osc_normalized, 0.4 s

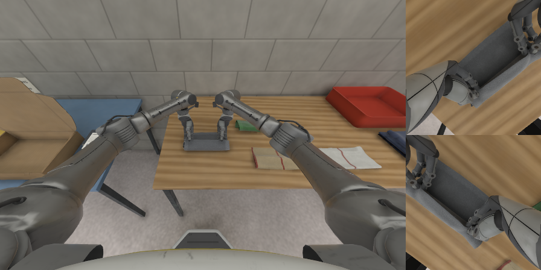R 625 -104 49, -84 5 -55, 55 13 -83, 0, tips 17 43 134, 26 56 136, 6 55 134, -12 47 130. L 625 77 48, -84 -5 -54, -54 14 83, 0, tips 18 -47 133, 26 -61 137, 5 -61 135, -12 -54 131. Base. Head 0 49. Camera 136 0 644, 66 0 -75, 0 -100 0

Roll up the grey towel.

[0.071, 0.001, -0.049, 0.009, -0.096, -0.013, 0.99, 0.000, 0.000, 0.000, 0.000, 0.000, 0.000, 0.000, 0.000, 0.000, 0.000, 0.000, 0.000, 0.069, -0.001, -0.049, 0.000, -0.110, 0.014, 0.99, 0.000, 0.000, 0.006, 0.000, 0.000, 0.000, 0.000, 0.000, 0.000, 0.000, 0.000, 0.000, 0.000, 0.000, 0.000, 0.000, 0.000]
